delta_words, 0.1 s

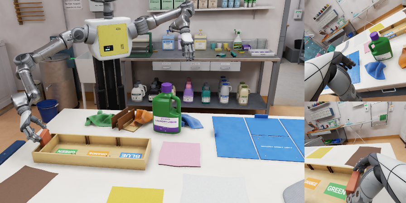R -579 636 1108, 70 71 -4, -14 7 -99, 66, tips 12 12 134, 26 94 135, 7 93 135, -11 46 60. L 202 381 1602, 0 100 0, -21 0 98, 104, tips 9 10 133, 25 -112 135, 7 -113 135, -11 -113 131. Base. Camera 746, -1 40 92, 100 4 0

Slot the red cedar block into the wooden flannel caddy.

R right 2 up 4 away 2 tipnear 5 cw 1 tipleft 1 close 15t501524497i499487499m500489499r500501500 Lm500500500 B500500500
